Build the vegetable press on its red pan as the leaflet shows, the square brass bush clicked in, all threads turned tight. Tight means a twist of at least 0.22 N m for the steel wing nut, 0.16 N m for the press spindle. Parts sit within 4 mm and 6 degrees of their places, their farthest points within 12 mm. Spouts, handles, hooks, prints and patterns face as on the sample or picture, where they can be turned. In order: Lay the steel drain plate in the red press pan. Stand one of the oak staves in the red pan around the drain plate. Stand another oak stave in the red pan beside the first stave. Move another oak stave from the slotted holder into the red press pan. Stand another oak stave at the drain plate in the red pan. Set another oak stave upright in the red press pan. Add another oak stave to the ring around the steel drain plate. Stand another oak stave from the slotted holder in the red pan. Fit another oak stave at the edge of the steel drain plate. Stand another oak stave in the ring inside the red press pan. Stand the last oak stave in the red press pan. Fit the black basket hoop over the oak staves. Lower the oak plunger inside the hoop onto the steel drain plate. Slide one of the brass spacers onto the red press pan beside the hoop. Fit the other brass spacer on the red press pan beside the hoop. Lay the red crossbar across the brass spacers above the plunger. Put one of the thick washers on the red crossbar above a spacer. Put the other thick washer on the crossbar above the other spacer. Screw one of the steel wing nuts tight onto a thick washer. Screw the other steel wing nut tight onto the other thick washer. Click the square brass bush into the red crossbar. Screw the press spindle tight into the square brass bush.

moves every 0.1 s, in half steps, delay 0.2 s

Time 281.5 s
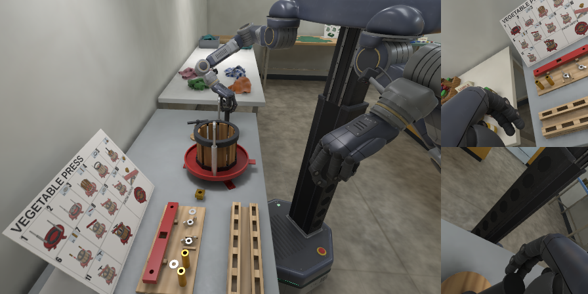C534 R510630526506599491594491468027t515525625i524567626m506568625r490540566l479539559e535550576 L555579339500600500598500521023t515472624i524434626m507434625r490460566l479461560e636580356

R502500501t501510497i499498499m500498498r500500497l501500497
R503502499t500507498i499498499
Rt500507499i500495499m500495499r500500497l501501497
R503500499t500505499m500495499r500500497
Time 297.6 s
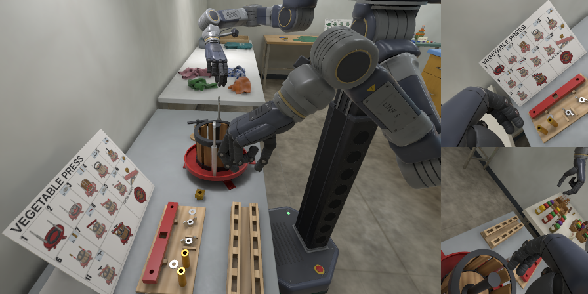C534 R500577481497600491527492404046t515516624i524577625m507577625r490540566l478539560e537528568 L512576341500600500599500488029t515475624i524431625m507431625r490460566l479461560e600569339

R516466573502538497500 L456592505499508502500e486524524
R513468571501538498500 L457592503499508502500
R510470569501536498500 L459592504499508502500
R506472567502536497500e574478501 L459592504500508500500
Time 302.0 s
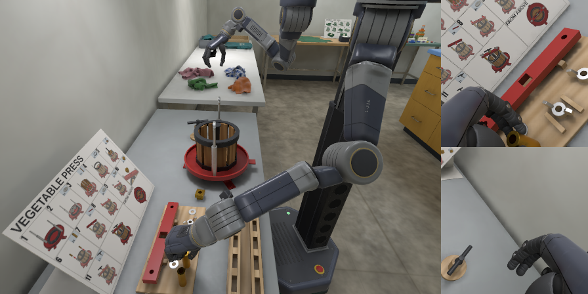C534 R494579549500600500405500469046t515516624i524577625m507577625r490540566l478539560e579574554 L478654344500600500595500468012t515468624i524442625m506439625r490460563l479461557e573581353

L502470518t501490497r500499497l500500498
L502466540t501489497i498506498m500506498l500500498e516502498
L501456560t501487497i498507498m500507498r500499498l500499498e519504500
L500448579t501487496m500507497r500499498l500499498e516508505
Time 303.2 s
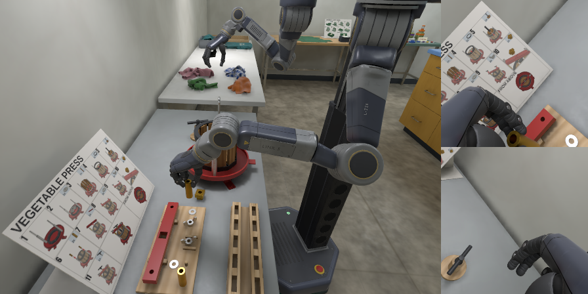C534 R494579549500600500405500469046t515516624i524577625m507577625r490540566l478539560e579574554 L477622385500600500595500468012t515468624i524443626m506440625r490458556l478458551e576584357

L503438593e450488507
L506440593e443486510
L508442594e438482514
L509444595e436480520
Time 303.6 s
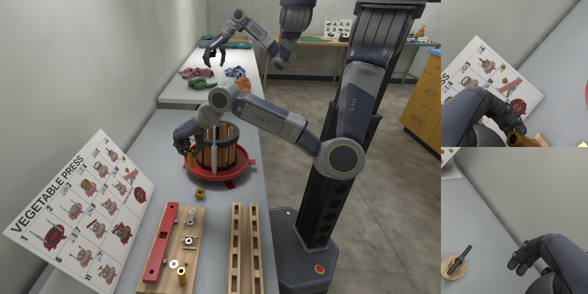C534 R494579549500600500405500469046t515516624i524577625m507577625r490540566l478539560e579574554 L477609405500600500595500468012t515468624i524443626m506440625r490458556l478458551e567582358

L514446595e434478528
L518448596e432476534
L522452598e433474540
L524456598e436472549
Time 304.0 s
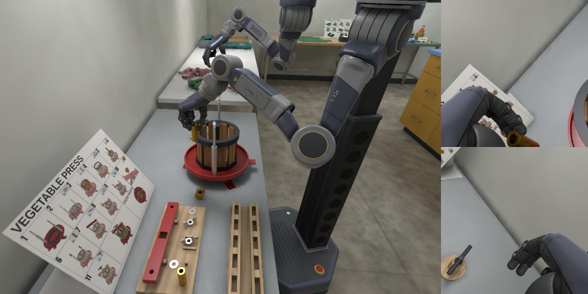C534 R494579549500600500405500469046t515516624i524577625m507577625r490540566l478539560e579574554 L479597426500600500595500468012t515468624i524443626m506440625r490458556l478458551e553578362

L530458596e439472556
L532460597e442472562
L534462597e447470570
R504498498 L537464596e455468576
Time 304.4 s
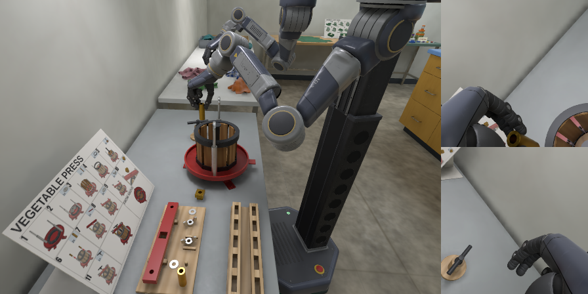C534 R494579549500600500405500469046t515516624i524577625m507577625r490540566l478539560e579574554 L485588448500600500595500468012t515468624i524443626m506440625r490458556l478458551e539572373

L537468596e462468580
L537472589e470470578
L535474581e478472574
L531478569e484474564
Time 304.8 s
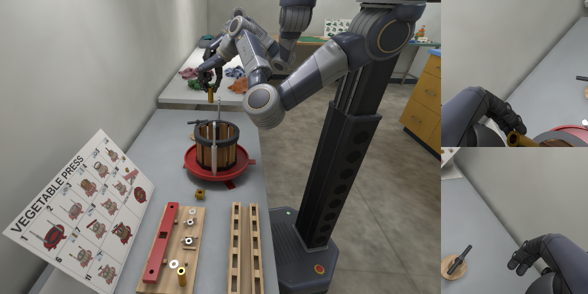C534 R494579549500600500405500469046t515516624i524577625m507577625r490540566l478539560e579574554 L492581470500600500595500468012t515468624i524443626m506440625r490458556l478458551e529565389

L527484556
L520492539
L514498526
L508506510
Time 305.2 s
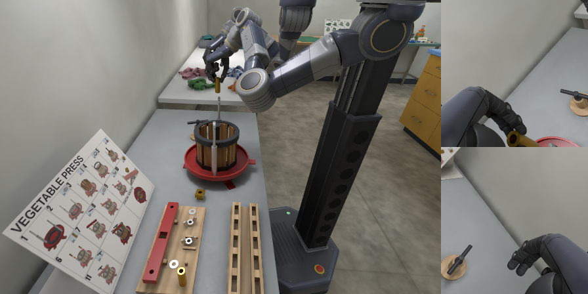C534 R494579549500600500405500469046t515516624i524577625m507577625r490540566l478539560e579574554 L498577484500600500595500468012t515468624i524443626m506440625r490458556l478458551e525560403

L504510501
L502508497
Lt500487496i498507497m500506498r500499500
R503498499
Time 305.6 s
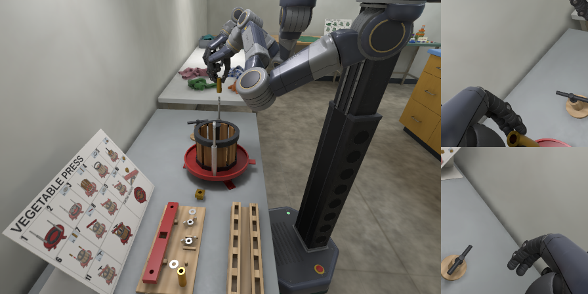C534 R494579549500600500405500469046t515516624i524577625m507577625r490540566l478539560e579574554 L499578487500600500595500468012t515468624i524443626m506440625r490458556l478458551e526560406

hold
hold
hold
hold
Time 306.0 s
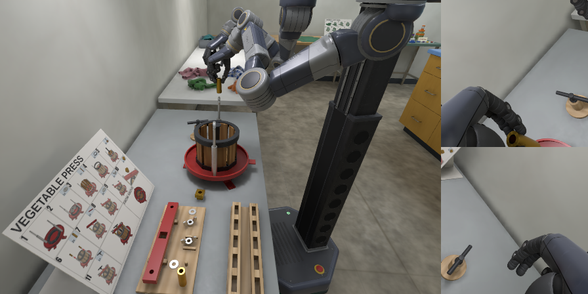C534 R494579549500600500405500469046t515516624i524577625m507577625r490540566l478539560e579574554 L499579487500600500595500468012t514468624i523443625m506439625r490457556l478458551e526560406

L505498496
hold
L502498497
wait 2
L504500501499500504500
L505502503499500509500
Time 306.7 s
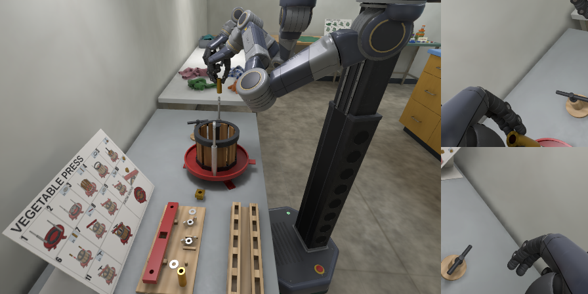C534 R494579549500600500405500469046t515516624i524577625m507577625r490540566l478539560e579574554 L499579486500600500595500468012t514468624i523443625m506439625r490457556l478458551e526560406

L503504502t502487496m500508496
L503506499
L502512497
L502516497
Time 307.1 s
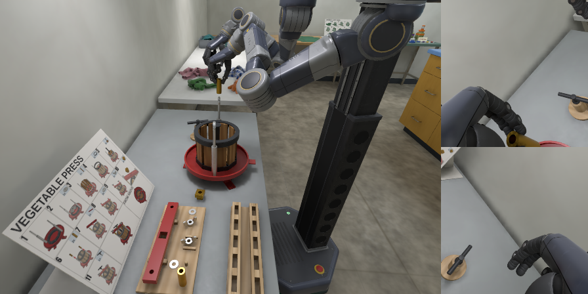C534 R494579549500600500405500469046t515516624i524577625m507577625r490540566l478539560e579574554 L499580487496600499595503468012t514468624i523443625m506440625r490457556l478458551e526561406

L502516497
L503514499
L503514499
L504514498t501487496m500506497
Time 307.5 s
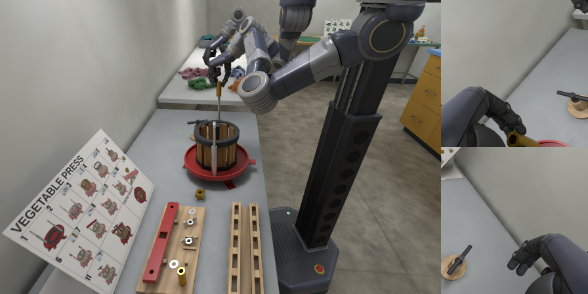C534 R494579549500600500405500469046t515516624i524577625m507577625r490540566l478539560e579574554 L499583487496600499595503468012t515468624i523443625m506440625r490457556l478458551e527563405

hold
L501502498
hold
hold
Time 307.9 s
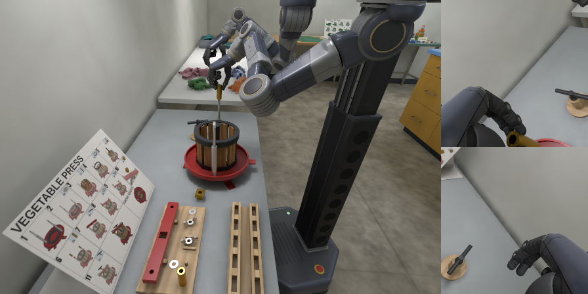C534 R494579549500600500405500469046t515516624i524577625m507577625r490540566l478539560e579574554 L499586487496600499595503468012t515468624i523443625m506440625r490457556l478458551e528564405

L504514498
L504534498e508512491
L502552497e510518488
L501560498e515524488
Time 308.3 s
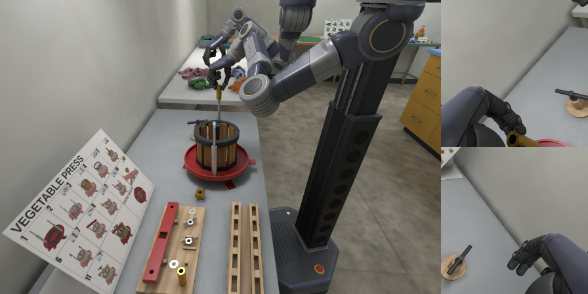C534 R494579549500600500405500469046t515516624i524577625m507577625r490540566l478539560e579574554 L499587487496600500595503468012t515468624i523443625m506440625r490457556l478458551e529565404

L503566499e519526489
L503562499
L502552497
L502538497
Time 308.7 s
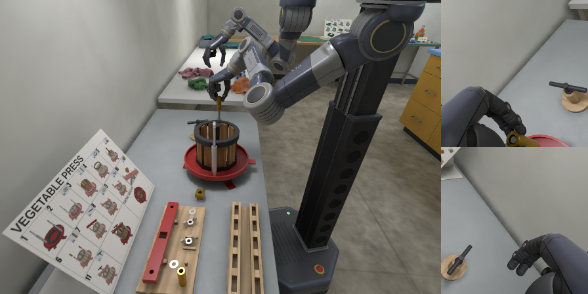C534 R494579549500600500405500469046t515516624i524577625m507577625r490540566l478539560e579574554 L499600487496600499595503468012t515468624i523443625m506440625r490457556l478458551e532570402

L503520499
hold
L504498498
hold
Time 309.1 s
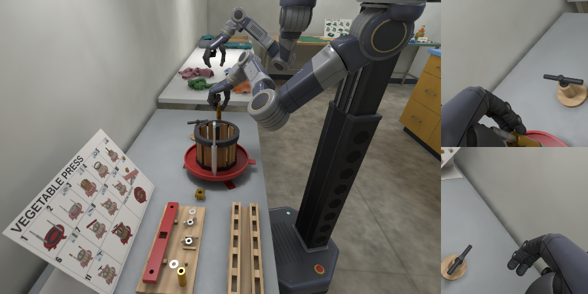C534 R494579549500600500405500469046t515516624i524577625m507577625r490540566l478539560e579574554 L499609487496600499595503468012t515468624i523443625m506440625r490457556l478458551e535573401

Lt501490497i499505498m500505498
Lt500497499i500502499m500502499
L503496499t500501500i500499500m500499500
Lt500502500i500498500m500498500
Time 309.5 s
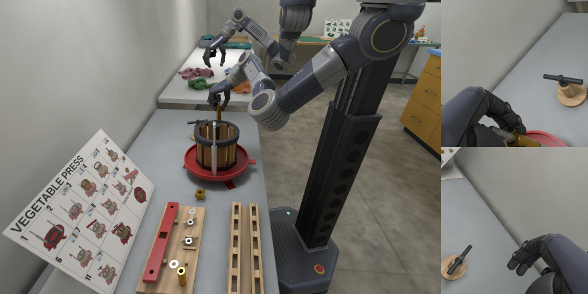C534 R494579549500600500405500469046t515516624i524577625m507577625r490540566l478539560e579574554 L499609487496600499595503468012t515468624i523443625m506440625r490457556l478458551e535573401

L501494498t500503500i499496500m500497500
Lt500504500i500496500m500496500
L503492499t500506500i500491500m500494500r500501502l501502502
L504478498t501503500r500502506l500501503
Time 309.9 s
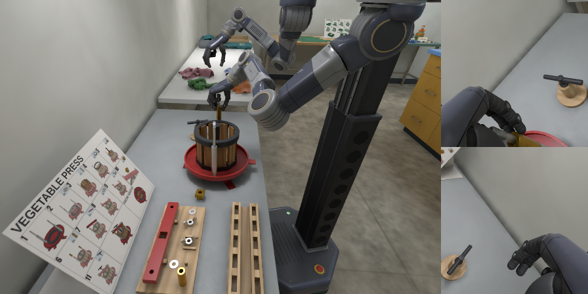C534 R494579549500600500405500469046t515516624i524577625m507577625r490540566l478539560e579574554 L499609487496600499595503468017t514471624i523440625m507437625r490457556l478458551e535573401

L504462498r500501504l501502506
L501452498r500501503l500501503
L501446498r500500502e480476508
L501448498l500500502e480474508
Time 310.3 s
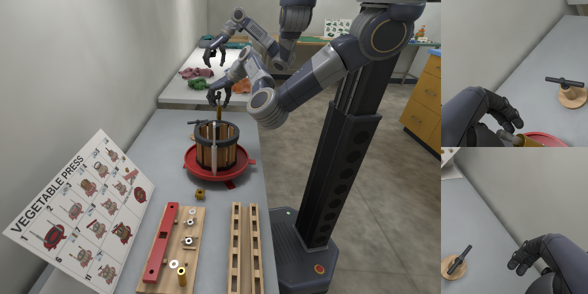C534 R494579549500600500405500469046t515516624i524577625m507577625r490540566l478539560e579574554 L499604487496600500595504468029t515475624i523432625m507432625r490459561l478459554e534572401

L501454496r500500502e484480506
L498470484500498500500r500500502e492490494
L489482469r500500502l501500502
L475486443500496500500r500500502
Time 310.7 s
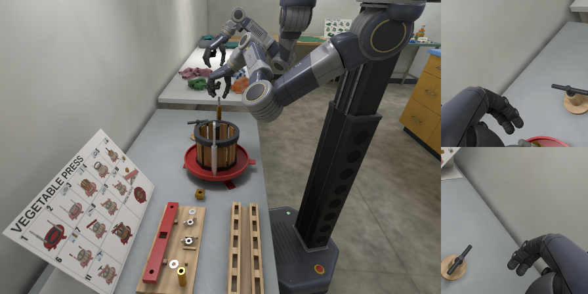C534 R494579549500600500405500469046t515516624i524577625m507577625r490540566l478539560e579574554 L499593487496600500595504468029t515475624i523431625m507431625r490459563l478460557e530567403

L467488419501494498500
L463490404501492498500r500501501l500501501
L462494398501492498500r500501501e517510427
L463496396500492500500e521508428
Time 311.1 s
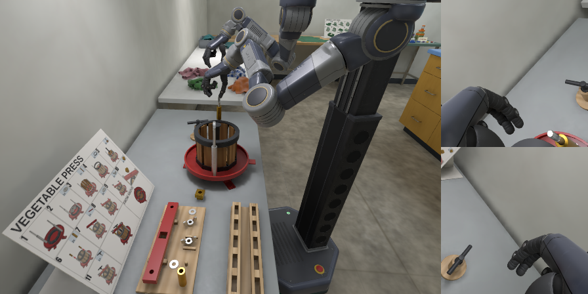C534 R494579549500600500405500469046t515516624i524577625m507577625r490540566l478539560e579574554 L494590475497600500596503471029t515475624i523431625m507431625r490459565l479460559e531568394

L466500396498492499500e528510432
L468504395498492499500e535512437
L470508394500490500500e541514438
L475516393501492498500e547518443
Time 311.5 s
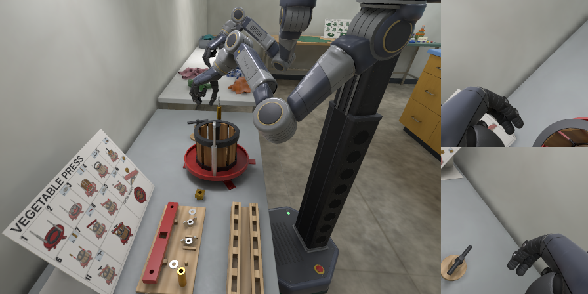C534 R494579549500600500405500469046t515516624i524577625m507577625r490540566l478539560e579574554 L485590453498600500597502477029t515475624i523431625m507431625r490460566l478461560e536571378

L479522393501492498500e552520446
L486530395500492500500e560522453
L492536396500492500500e564522461
L495542399498494499500
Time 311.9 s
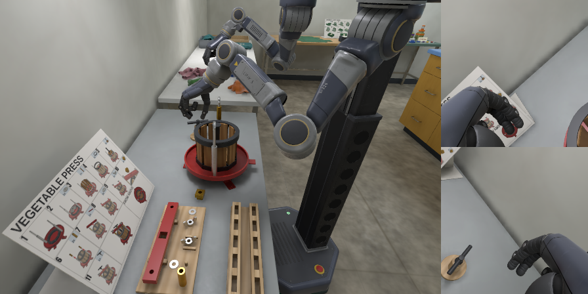C534 R494579549500600500405500469046t515516624i524577625m507577625r490540566l478539560e579574554 L479593430499600500599501483029t515475624i523431625m507431625r490460566l478461560e546575365

L497544400498494499500
L501548400500494500500
L503552401e566518484
L504554402500496500500e559512486
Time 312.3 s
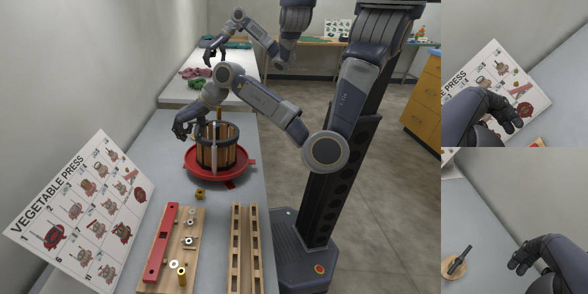C534 R494579549500600500405500469046t515516624i524577625m507577625r490540566l478539560e579574554 L477602408499600500599501488029t515475624i523431625m507431625r490460566l478461560e561580358

L504554402e552510491
L503554404500496500500e545506494
L503554404
L503554404500498500500
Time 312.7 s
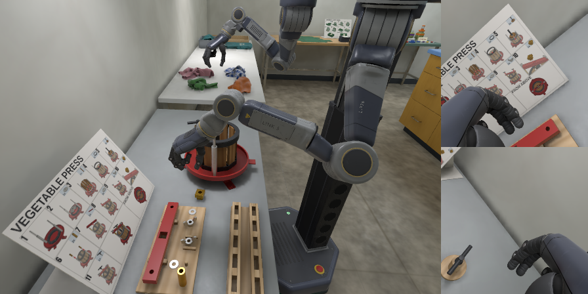C534 R494579549500600500405500469046t515516624i524577625m507577625r490540566l478539560e579574554 L478614386499600500600501491029t515475624i523431625m507431625r490460566l478461560e574583356

L502552403
L500550402500498500500
L499552403e502486479
L500550409e495484478
